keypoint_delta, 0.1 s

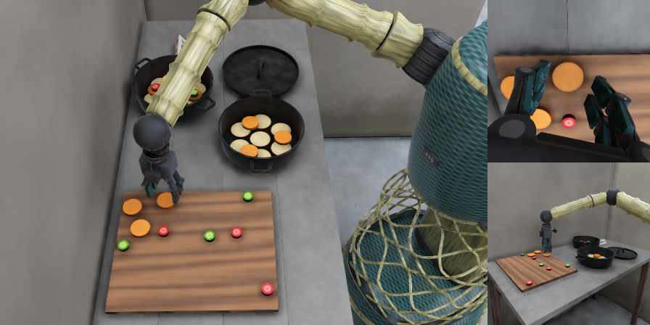R -213 1124 820, 1 100 1, 96 0 -29, 61. Base. Camera 1993, 0 78 63, 100 0 0

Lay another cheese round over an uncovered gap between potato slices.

R501507500490500503505502498 B500500500
